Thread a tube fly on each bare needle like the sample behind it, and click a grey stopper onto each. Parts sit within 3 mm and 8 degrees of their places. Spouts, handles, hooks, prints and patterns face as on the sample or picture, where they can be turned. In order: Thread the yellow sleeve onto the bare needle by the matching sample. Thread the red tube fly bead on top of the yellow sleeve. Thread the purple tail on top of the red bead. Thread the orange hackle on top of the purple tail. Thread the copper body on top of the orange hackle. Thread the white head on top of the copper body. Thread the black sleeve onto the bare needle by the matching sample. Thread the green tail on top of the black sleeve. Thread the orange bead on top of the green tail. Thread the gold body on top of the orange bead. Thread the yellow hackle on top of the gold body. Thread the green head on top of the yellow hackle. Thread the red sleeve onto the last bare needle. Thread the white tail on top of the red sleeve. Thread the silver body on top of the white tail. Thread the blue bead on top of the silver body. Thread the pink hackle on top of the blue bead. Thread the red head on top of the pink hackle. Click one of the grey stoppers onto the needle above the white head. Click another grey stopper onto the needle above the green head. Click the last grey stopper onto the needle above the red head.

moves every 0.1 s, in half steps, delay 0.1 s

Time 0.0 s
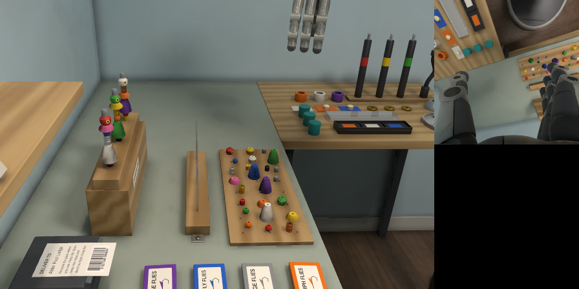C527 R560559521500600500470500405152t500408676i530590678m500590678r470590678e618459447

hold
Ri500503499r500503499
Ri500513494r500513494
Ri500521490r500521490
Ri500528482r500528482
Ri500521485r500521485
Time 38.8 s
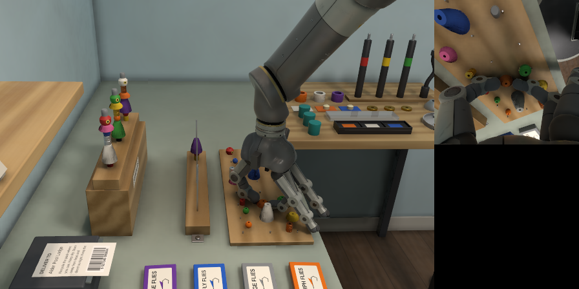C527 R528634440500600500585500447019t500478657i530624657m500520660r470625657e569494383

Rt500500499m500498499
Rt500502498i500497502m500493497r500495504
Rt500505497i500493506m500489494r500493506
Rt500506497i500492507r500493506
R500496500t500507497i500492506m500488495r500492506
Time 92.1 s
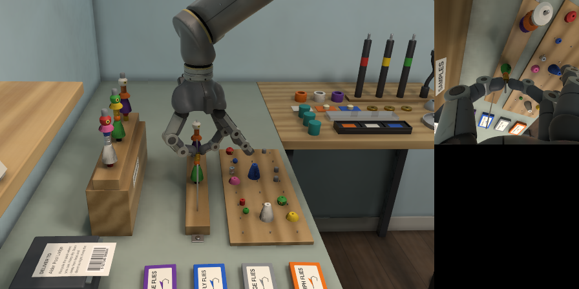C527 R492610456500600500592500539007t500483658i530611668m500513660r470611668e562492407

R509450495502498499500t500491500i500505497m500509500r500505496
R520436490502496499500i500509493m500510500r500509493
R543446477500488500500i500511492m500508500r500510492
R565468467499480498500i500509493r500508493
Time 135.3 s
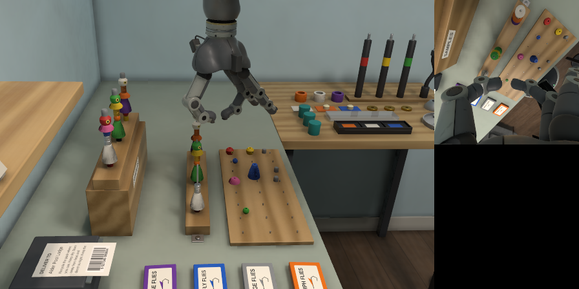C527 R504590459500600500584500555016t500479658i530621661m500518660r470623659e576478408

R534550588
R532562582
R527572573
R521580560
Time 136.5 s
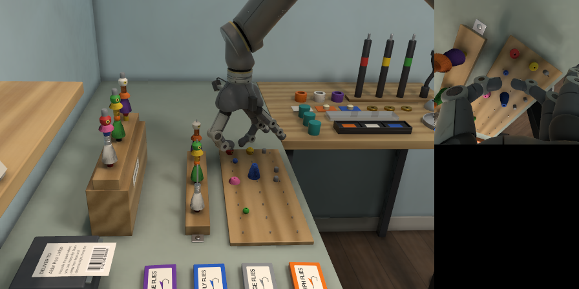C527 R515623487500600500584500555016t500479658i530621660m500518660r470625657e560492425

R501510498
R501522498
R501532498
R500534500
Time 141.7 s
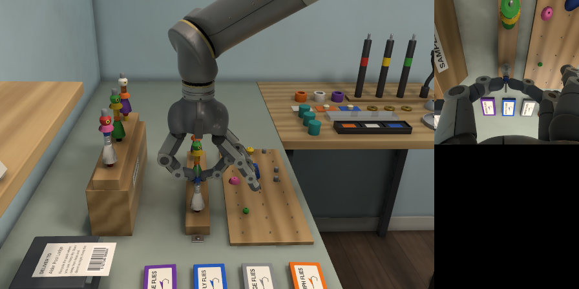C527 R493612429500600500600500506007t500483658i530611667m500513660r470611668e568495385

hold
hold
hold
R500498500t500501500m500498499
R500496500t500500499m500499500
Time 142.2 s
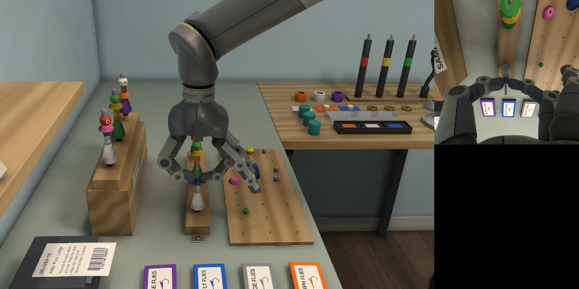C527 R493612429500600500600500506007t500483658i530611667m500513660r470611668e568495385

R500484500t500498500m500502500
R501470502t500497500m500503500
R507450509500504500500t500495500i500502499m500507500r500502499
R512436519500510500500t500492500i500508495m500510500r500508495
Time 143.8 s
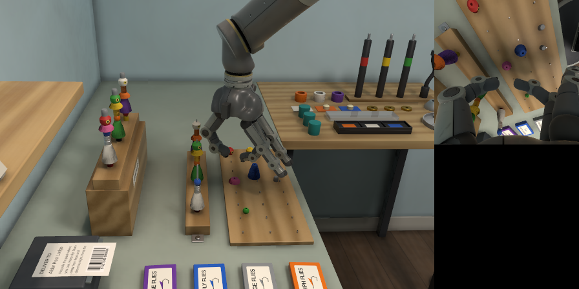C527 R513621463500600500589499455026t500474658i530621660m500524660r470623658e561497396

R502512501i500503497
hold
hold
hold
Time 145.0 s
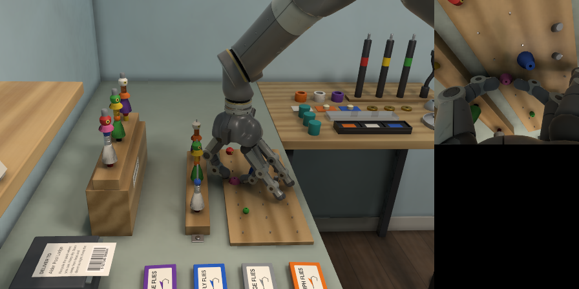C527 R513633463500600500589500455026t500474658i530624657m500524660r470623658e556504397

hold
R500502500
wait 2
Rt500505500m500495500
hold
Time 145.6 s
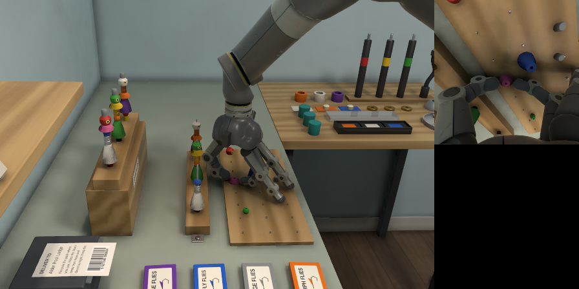C527 R513634463500600500589500455025t500475658i530624657m500523660r470623658e556504397

hold
Rt500503500m500495500
Rt500500499m500497499
Rt500502498i500495504m500493497r500498501
Rt500505496i500493506m500489494r500494505
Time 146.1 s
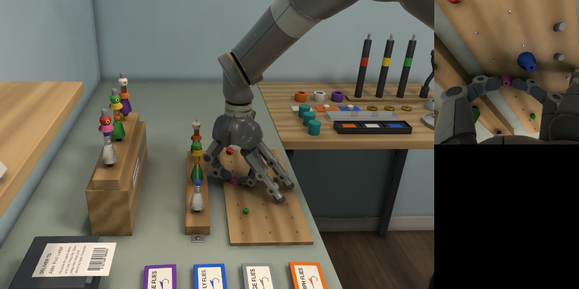C527 R513634463500600500589500455019t500477658i530622659m500519660r470621660e556504397

Rt500506497i500493506r500491507
R500498500t500507497i500492506m500488495r500491507
R501492502i500492506r500491507
R501480502t500508496i500492506r500493505
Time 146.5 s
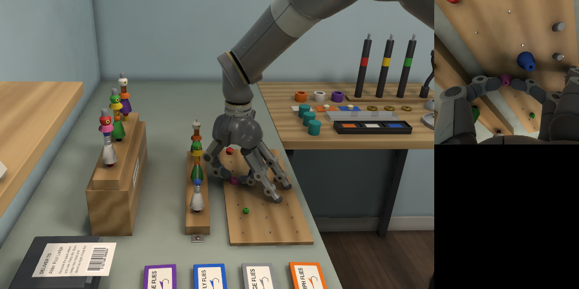C527 R514632463501600500589499455011t500480657i530614666m500514658r470611668e556504397

R500464500t500506498i500492505m500494498
R496442495t500503500i500492505r500500499
R493418490t500502501m500499501r500500499
R488418481500498500500t500502503i500517487m500500504r500516487
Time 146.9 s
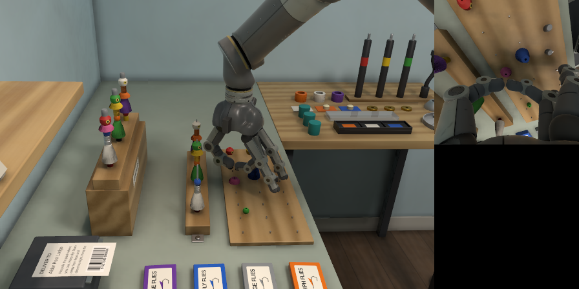C527 R513620462500600500589500455002t500484656i530606671m500509656r470609669e562497395

R492454486t500503502
R496488495t500504502m500499503
Rt500505501m500497501
Rt500505500
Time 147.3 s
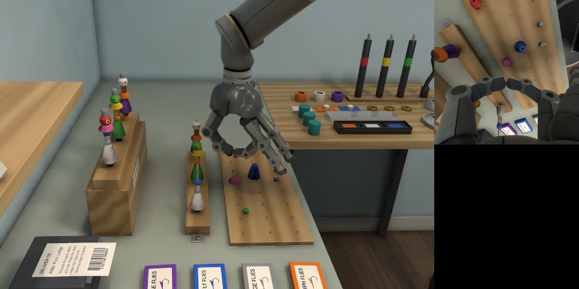C527 R512614460500600500590500456000t500488658i530624657m500509661r470624657e565494394

Rt500500499m500498499
R501508504t500497499m500502499
R504518507t500490500m500509499
R507528510t500487500m500514500
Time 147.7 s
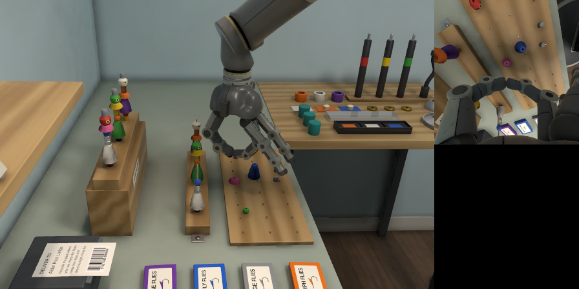C527 R512616461500600500590500456001t500486658i530624657m500510660r470624657e564495394

R510534512500502500500m500513500
R507528510
R504518507
R501508504
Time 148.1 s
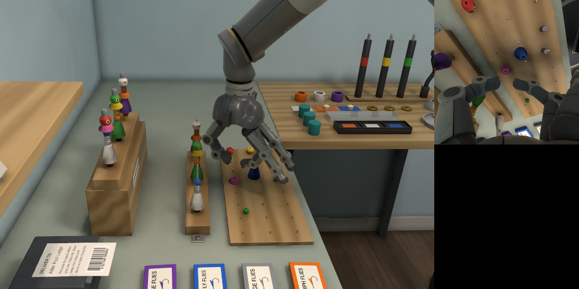C527 R514622463500600500589500455024t500475658i530624657m500523660r470624657e561498396

hold
hold
R500512500
R501524502
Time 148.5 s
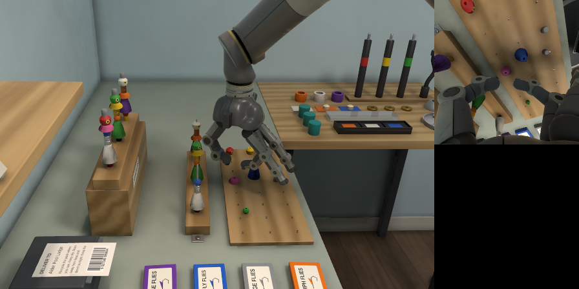C527 R514623463500600500589500455025t500475658i530624657m500523660r470624657e560498396

R501534502
R500538500
R500536500
R500530500
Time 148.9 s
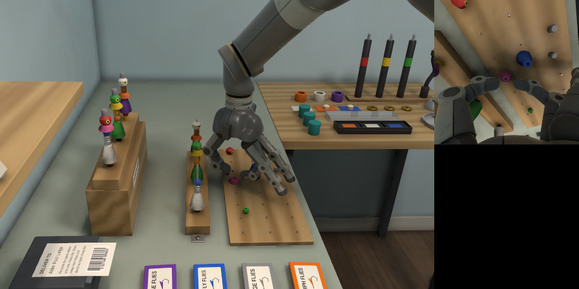C527 R514631463500600500589500455025t500475658i530624657m500523660r470624657e557503397

R500516500
R500508500
hold
hold
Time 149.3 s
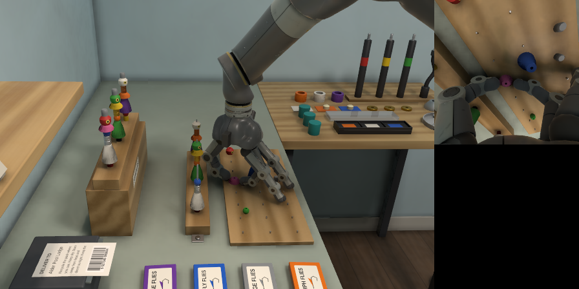C527 R513634463500600500589500455025t500475658i530624657m500523660r470624657e556504398

Rt500506500m500496500
R502502499m500495500
R502502501t500506500
Rt500499500m500495500
Rt500500499m500498499
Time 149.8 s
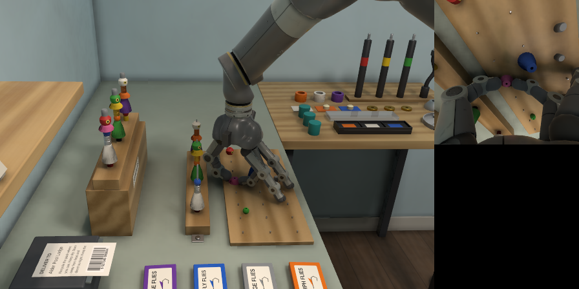C527 R514634463500600500589500455019t500478658i530624657m500520660r470624657e556504398

Rt500503498i500496503m500493497r500496504
Rt500507497i500493506m500490495r500493506
Rt500507497i500492506m500490495
Rt500508496i500492506m500489494r500492506
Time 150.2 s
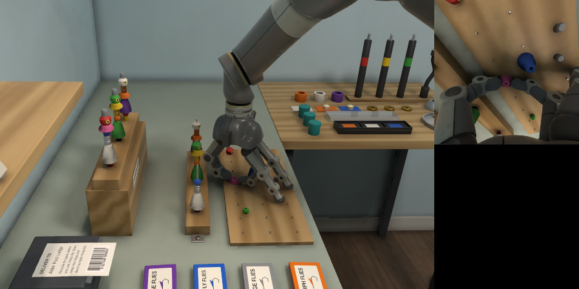C527 R514634463500600500589500455019t500477658i530619661m500519660r470620661e556504398

R500496500i500492506r500492506
R500488500i500492506r500492506
R500470500i500492505m500489495r500492505
R500452500i500492505r500492505
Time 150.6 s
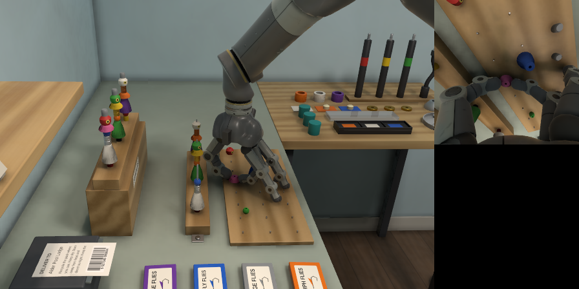C527 R514629463500600500589500455018t500477658i530610668m500519660r470610668e557502397

R496428493i500492505r500492505
R489412482500498500500i500493504r500492505
R480410466500496500500i500493504r500492505
R472420452500496500500i500492504r500491504
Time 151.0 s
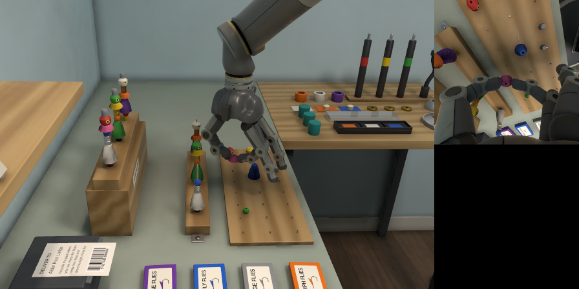C527 R511613459499600500590501457018t500477658i530602672m500519660r470603673e566493393

R463434436499494498500
R456450425499494498500i500494503r500495502
R452466420500494500500
R452478418500494500500
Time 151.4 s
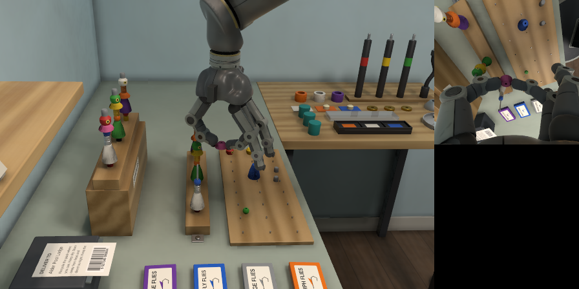C527 R502601444500600500592500461018t500477658i530596675m500519660r470596676e571490386

R458488425
R463496438500496500500
R476500459
R487502475
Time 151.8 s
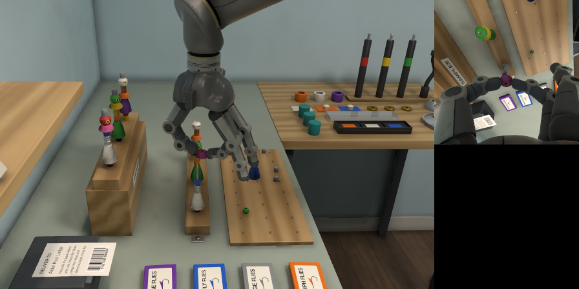C527 R494599429500600501593500463018t500477658i530595676m500519660r470595676e572493381

R493502490498500501500
R497500497
hold
hold
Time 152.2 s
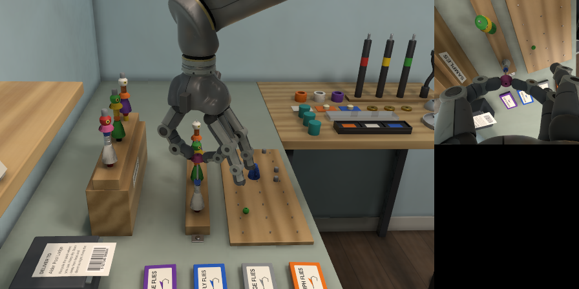C527 R493599428500600500593500463018t500477658i530595676m500519660r470595676e572494380

R501504502
R499510504
R499514502
R500514500
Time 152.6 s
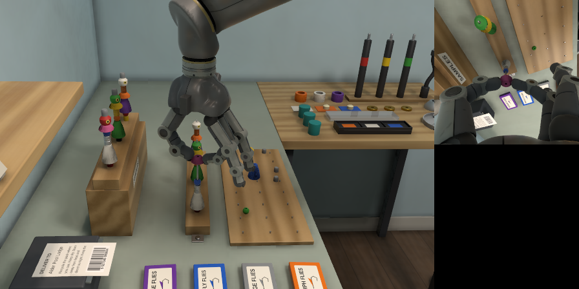C527 R493602429500600500593500463018t500477658i530595676m500519660r470595676e571495380

R500514500
R501516502
R501526502
R500534500
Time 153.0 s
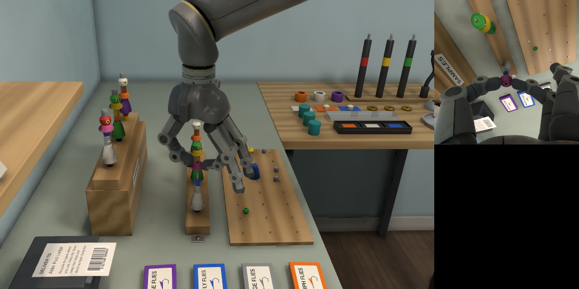C527 R493605429500600500593500463018t500477658i530595676m500519660r470595676e569497380

R500530500
R500520500
hold
hold
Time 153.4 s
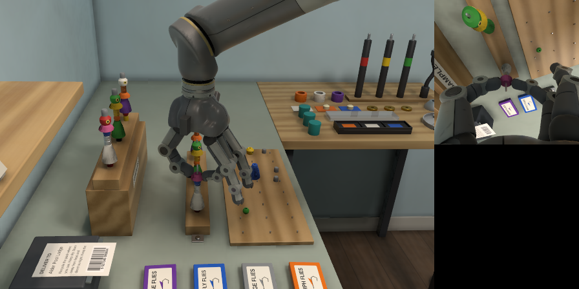C527 R493610429500600500593500463018t500477658i530595676m500519660r470595676e568499380

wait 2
Rt500506497m500491496
Rt500502499m500497499
Rt500499500m500501500
Rt500498500m500502500
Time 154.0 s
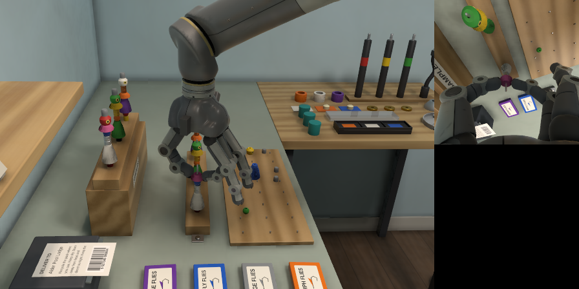C527 R493610429500600500593500463019t500477658i530595676m500519660r470595676e568499380

Rt500496500m500504500
Rt500497500i500512494r500512494
Ri500517491r500520489
Ri500517491r500520488
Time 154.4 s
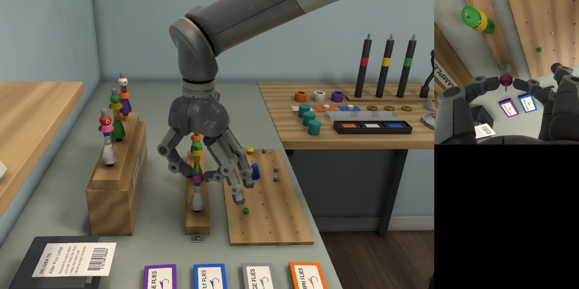C527 R493610429500600500593500463025t500474658i530607670m500523660r470609669e568499380

Ri500516489r500517488
Ri500514489r500512491
R501498502i500511491r500508493
R501488502r500505496
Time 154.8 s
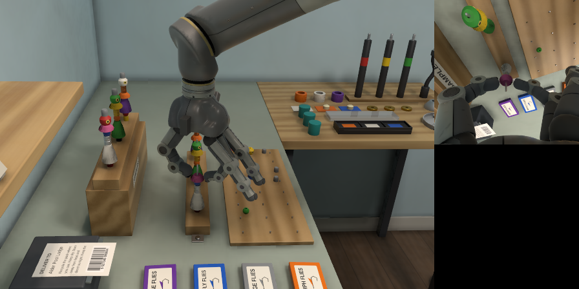C527 R493610429500600500593500463026t500474658i530622659m500523660r470623659e568499380

R502476506
R508464527i500502499r500504496
R515458554r500502498
R520464577
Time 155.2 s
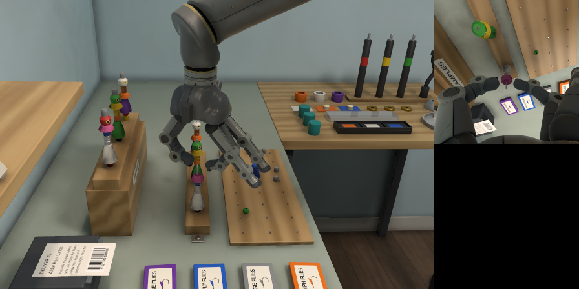C527 R495602437500600500593500463026t500474658i530625657m500523660r470623659e570494383

R524474591r500503498
R525482595
R526490597r500502498
R526498597
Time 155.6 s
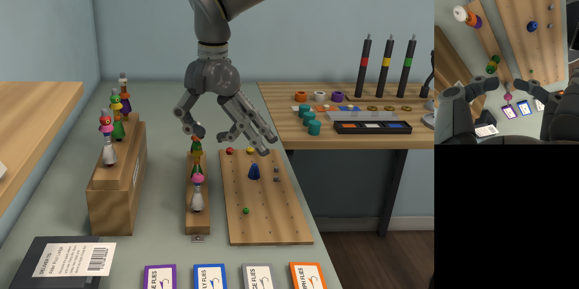C527 R500598456500600500593500463026t500474658i530625657m500523660r470625657e567491394

R526504597
R526510597
R526516597
R523526593
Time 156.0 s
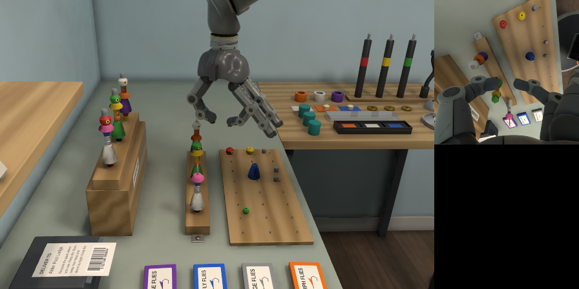C527 R506601477500600500593500463026t500474658i530625657m500523660r470625657e562492407

R522536590
R521552579
R519562567
R514564548
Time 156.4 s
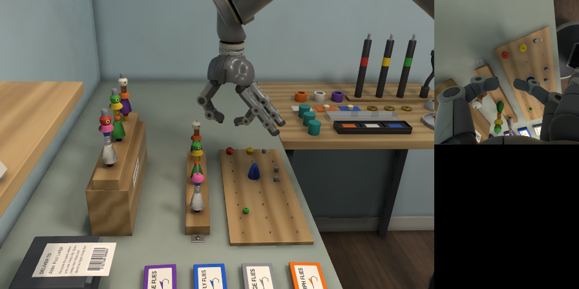C527 R511613497500600499593500463026t500474658i530625657m500523660r470625657e556498420

R508560529
R503546512
R501528504
R500512500
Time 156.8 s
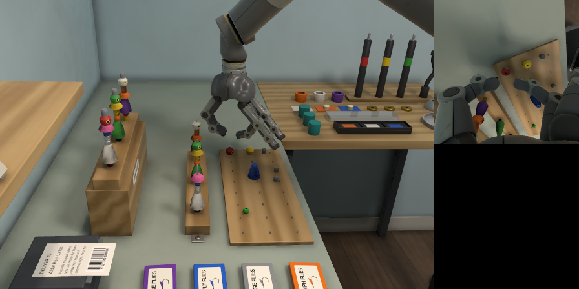C527 R512622499500600500593500463026t500474658i530625657m500523660r470625657e552504424

hold
hold
R499508498
R499520498
R499528498
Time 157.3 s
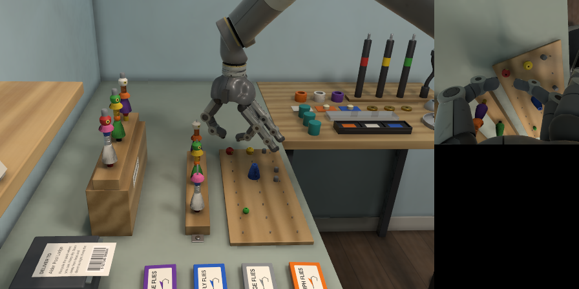C527 R512625499500600500593500463026t500474658i530625657m500523660r470625657e551505424

R498530501
R500528500
R500524500
R500514500
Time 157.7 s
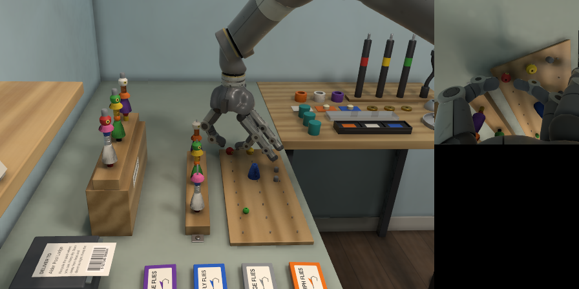C527 R511630499500600500593500463026t500474658i530625657m500523660r470625657e549509425

R500506500
hold
hold
R500500500
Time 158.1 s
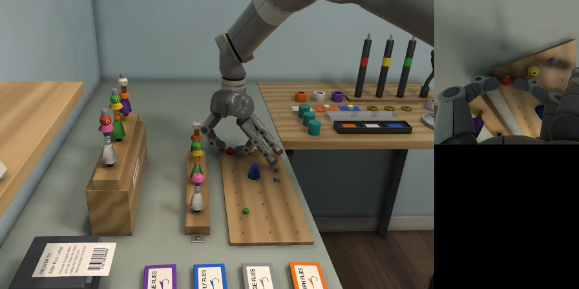C527 R511632499500600500593500463026t500474658i530625657m500523660r470625657e549509425

hold
Rt500504500m500496500
Rt500505500m500495500
R501500502t500505500m500495500
Rt500504500m500495500
Rt500503500m500495500
Rt500503500m500495500
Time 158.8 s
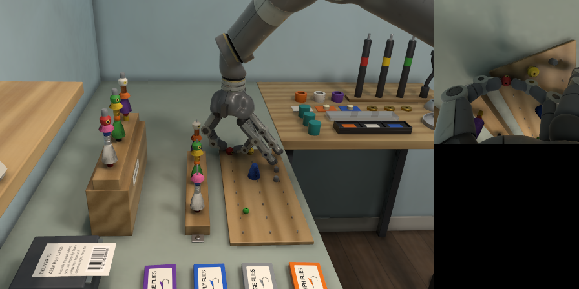C527 R511632499500600500593500463015t500479658i530625657m500517661r470625657e549509425

Rt500499499i500499501m500498498r500499501
Rt500500499i500496504m500498498r500494505
Ri500494505r500493506
R500494500t500502499i500494505m500497499r500493506
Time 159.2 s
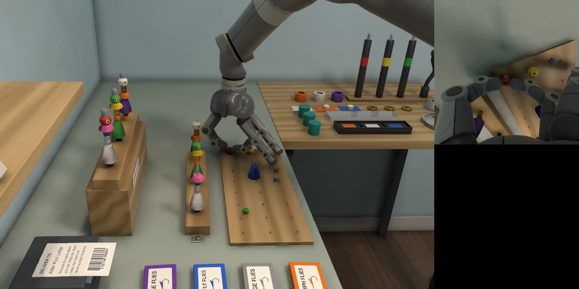C527 R511632499500600500593500463014t500479658i530621660m500516659r470621660e549509425

R499484498i500496503m500497500r500493506
R501466496m500497499
R499448490r500497502
R494432471i500503498r500501499
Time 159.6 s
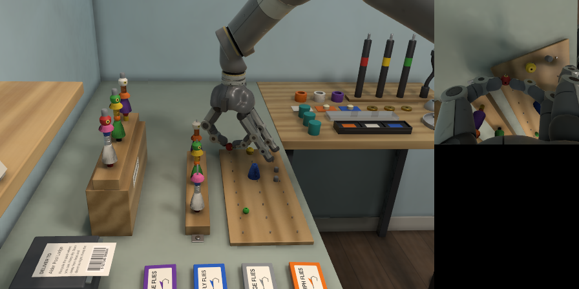C527 R511623497500600500593500463013t500479658i530613667m500515660r470613667e551505423

R488422449
R482428430
R479440421
R477452413
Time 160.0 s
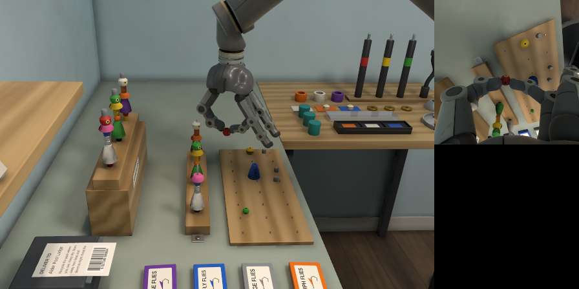C527 R507608482499600500593501463013t500479658i530615665m500515660r470613667e559495411

R475462407
R474468403
R474474403
R474480403
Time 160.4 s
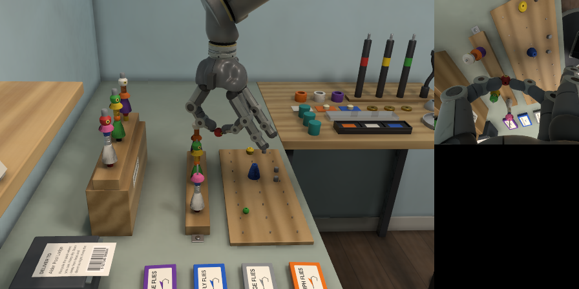C527 R501601460500600500593500463013t500479658i530616665m500515660r470613667e565491398

R474484401
R474486401
R476490403
R478494415
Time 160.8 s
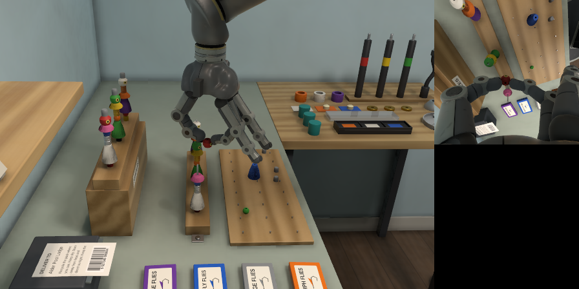C527 R496598438500600500593500463013t500479658i530616665m500515660r470613667e570491386

R482496428
R488498451498498501500
R492498473
R497500488
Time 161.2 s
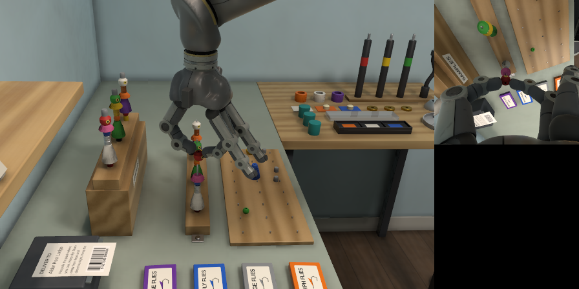C527 R493597429500600500593500464013t500479658i530616665m500515660r470613667e572492381

hold
R500500500
hold
hold
